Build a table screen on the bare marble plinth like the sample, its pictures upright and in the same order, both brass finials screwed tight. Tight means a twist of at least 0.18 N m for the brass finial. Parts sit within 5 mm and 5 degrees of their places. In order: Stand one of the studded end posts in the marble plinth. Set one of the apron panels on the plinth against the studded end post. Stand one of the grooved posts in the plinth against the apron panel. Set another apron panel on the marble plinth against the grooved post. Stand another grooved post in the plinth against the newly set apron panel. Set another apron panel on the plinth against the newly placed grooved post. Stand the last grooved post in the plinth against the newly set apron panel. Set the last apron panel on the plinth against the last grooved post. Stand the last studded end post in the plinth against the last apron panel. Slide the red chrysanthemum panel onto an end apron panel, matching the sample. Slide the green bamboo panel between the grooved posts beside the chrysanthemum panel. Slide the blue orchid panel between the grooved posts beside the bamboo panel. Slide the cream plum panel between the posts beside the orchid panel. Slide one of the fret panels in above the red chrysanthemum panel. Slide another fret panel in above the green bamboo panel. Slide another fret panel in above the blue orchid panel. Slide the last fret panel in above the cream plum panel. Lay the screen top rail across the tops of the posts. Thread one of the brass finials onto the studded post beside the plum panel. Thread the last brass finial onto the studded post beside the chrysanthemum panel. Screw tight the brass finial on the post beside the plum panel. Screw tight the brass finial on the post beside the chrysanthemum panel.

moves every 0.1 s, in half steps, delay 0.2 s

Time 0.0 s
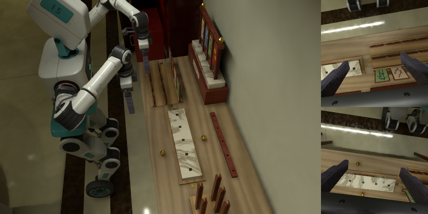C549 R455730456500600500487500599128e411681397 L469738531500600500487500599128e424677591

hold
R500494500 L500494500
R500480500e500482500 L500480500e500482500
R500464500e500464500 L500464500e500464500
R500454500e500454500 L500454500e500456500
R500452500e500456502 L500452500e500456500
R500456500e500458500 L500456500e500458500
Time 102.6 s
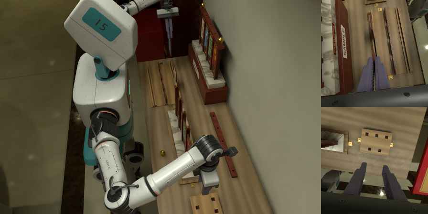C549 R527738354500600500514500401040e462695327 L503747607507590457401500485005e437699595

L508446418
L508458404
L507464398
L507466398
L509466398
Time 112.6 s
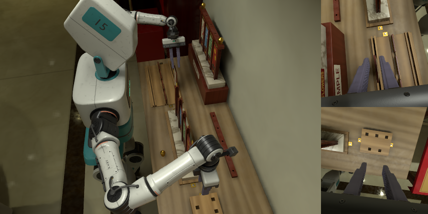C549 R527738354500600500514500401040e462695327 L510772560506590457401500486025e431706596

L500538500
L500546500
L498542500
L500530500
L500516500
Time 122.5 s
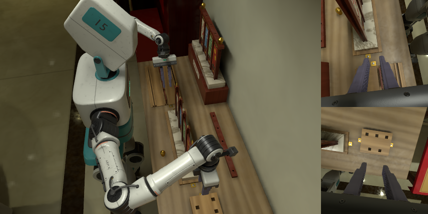C549 R527738354500600501514501401040e462695327 L496779525506590456401500485025e430707596

L489566531
L492544521
L496524510
hold
hold
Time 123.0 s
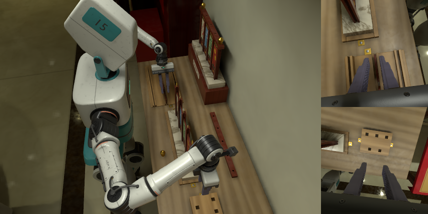C549 R527738354500600500514500401040e462695327 L493799534507590456401500485025e427711597

hold
hold
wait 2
L502500500
hold
hold
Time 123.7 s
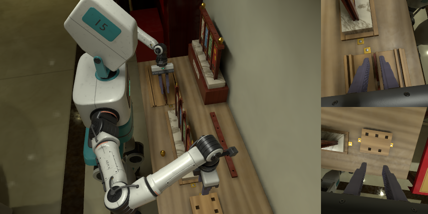C549 R527738354500600500514500401040e462695327 L493800534507590457401500485025e427711597

hold
L500510500
L500522500
L500538500
L500548500
L498542500
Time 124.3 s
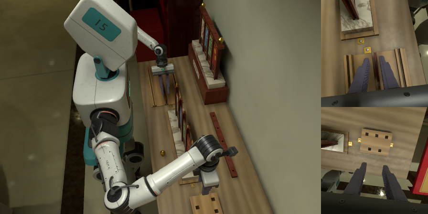C549 R527738354500600500514500401040e462695327 L493803534507590457401500485025e430711596

L500530500
L500514500
hold
L500500500
hold
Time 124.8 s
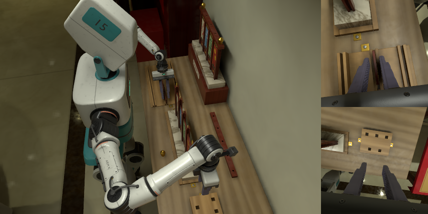C549 R527738354500600500514500401040e462695327 L493811533507590457401500485025e434711596

hold
hold
L500500500500500500475
hold
hold
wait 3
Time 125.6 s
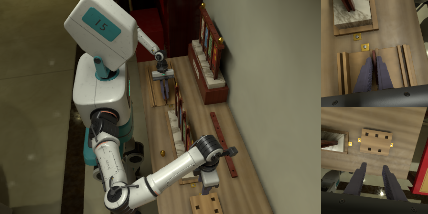C549 R527738354500600500514500401040e462695327 L493811533507590457401500485005e434711596

L502492500
L502480500
L502458498
L503432496
L504412490
L509400483
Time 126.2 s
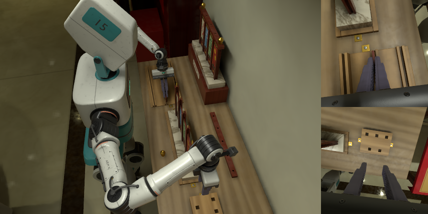C549 R527738354500600500514500401040e462695327 L493805533507590457401500485005e429711596

L512396476
L515398470
L516398468
L518398469
L518398469
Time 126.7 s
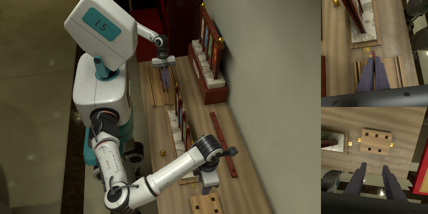C549 R527738354500600500514500401040e462695327 L496777528507590457401501485005e429708596

L518398469
L518396469
L520396469
L519404459
L520416443
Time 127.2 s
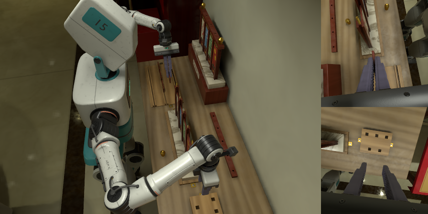C549 R527738354500600500514500401040e462695327 L500752520507590457401500485005e437702595

L521440424e569444467
L524468407
L524490397
L522500394
L521502392e575462440
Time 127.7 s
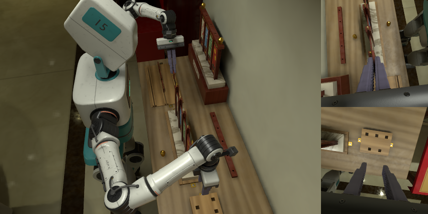C549 R527738354500600500514500401040e462695327 L506732500506590458401500485005e459687585

L521502392e570462433
L523502392e567466426
L522502394
L522504394
L523504392
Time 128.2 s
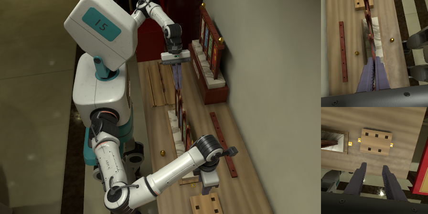C549 R527738354500600500514500401040e462695327 L511733470506590457401500485005e479677565

L523502392
L523502392e539484403
L522502394
L524502395
L521508404
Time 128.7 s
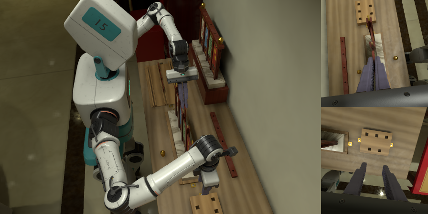C549 R527738354500600500514500401040e462695327 L516733444506590457401499485005e490674544

L518516420
L514522442
L510524463
L505516481
hold
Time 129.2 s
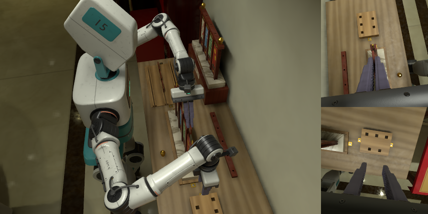C549 R527738354500600500514500401040e462695327 L520737420506590457401500485005e495675521

hold
hold
hold
hold
L500502502
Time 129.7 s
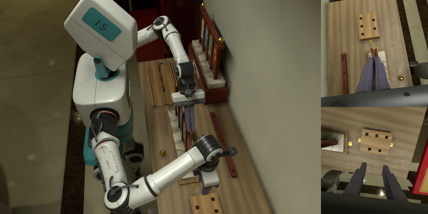C549 R527738354500600500514500401040e462695327 L521739418507590457401500485005e496676519

hold
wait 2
L501508494
L500516488
L500520490
L501520496
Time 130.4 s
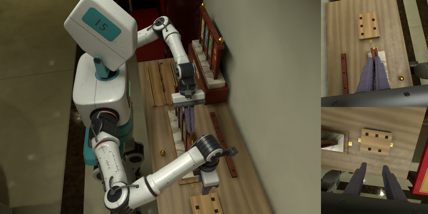C549 R527738354500600500514500401040e462695327 L521741417507590457401500485005e496677518

L500516500
L500512502
L500510500
L500508500
L500504500
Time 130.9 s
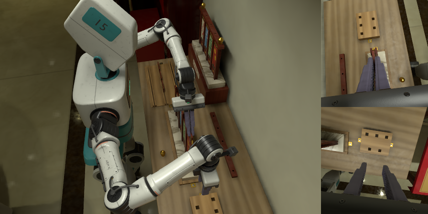C549 R527738354500600500514500401040e462695327 L521745416507590457401500485005e497679518

hold
L500500500
hold
L500502500
L500510500
L500520500
L500532500
L500538500
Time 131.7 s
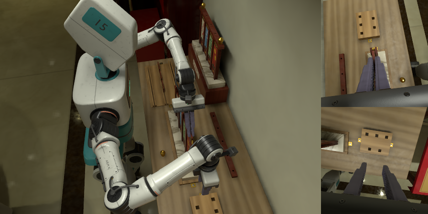C549 R527738354500600500514500401040e462695327 L521747416507590457401500485005e497680518

L500532500
L500522500e501502496
L500510500
hold
hold
